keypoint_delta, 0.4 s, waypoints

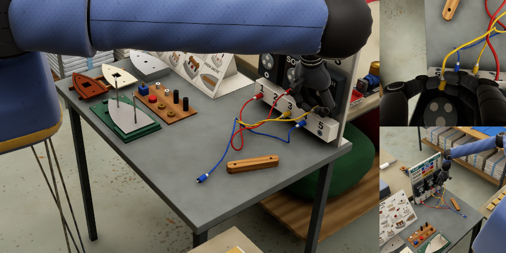R 363 872 1279, 19 97 14, -60 0 80, 6, tips 0 -16 160, 15 10 159, -15 14 162. Camera 1827, 0 59 81, 100 0 0

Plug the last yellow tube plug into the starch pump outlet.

R509499506498500505505500496t500518488i500489494m500483490
